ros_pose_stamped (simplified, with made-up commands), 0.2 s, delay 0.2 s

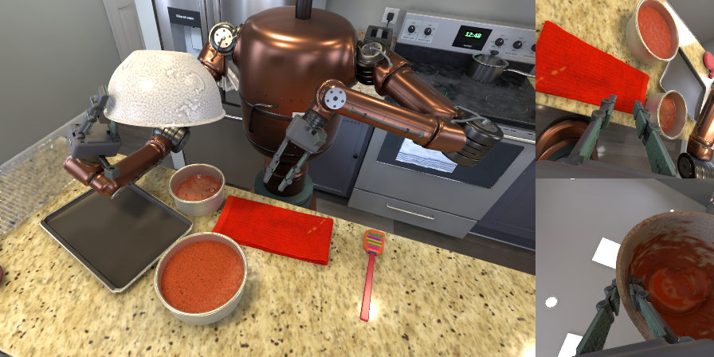R 613 -255 412, -2 57 82, -77 52 -38, 18. L 447 54 136, 43 -36 -83, 2 -91 41, 37. Camera 1029 175 712, -70 -18 -70, -28 96 4
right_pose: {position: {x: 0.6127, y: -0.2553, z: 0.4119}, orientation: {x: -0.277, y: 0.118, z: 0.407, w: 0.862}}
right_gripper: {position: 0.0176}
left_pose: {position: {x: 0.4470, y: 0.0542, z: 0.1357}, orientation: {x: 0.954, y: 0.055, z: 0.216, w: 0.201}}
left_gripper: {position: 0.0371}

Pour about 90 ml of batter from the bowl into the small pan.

right_pose: {position: {x: 0.6063, y: -0.2617, z: 0.4204}, orientation: {x: -0.317, y: 0.168, z: 0.401, w: 0.843}}
right_gripper: {position: 0.0005}
left_pose: {position: {x: 0.4469, y: 0.0542, z: 0.1358}, orientation: {x: 0.954, y: 0.055, z: 0.217, w: 0.201}}
